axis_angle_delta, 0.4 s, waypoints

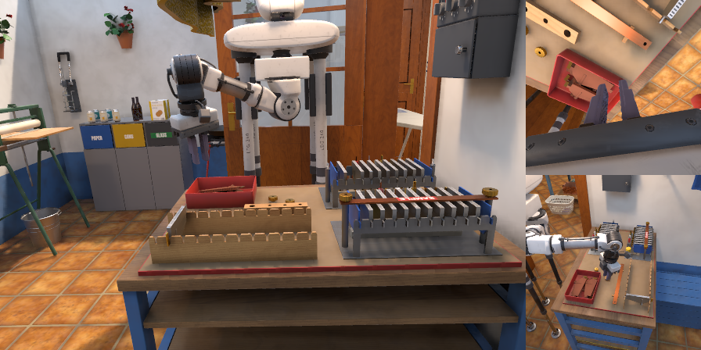R 705 -221 184, -17 0 -99, 69 -72 -12, 18. Base. Camera 1578 -3 391, -96 -6 -29, -5 100 -5

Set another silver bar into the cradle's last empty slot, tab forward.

position: 12.1 -2.1 -2.9; rotation: -0.10 -0.22 -0.97 35.3
base: 0.0 0.0 0.0
